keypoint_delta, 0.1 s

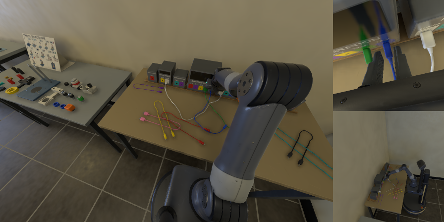R 314 522 582, 16 87 47, 95 -1 -31, 20. Base. Camera 593, 0 79 61, 100 0 0

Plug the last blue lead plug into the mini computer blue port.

R496482476502500501501500500 B500500500
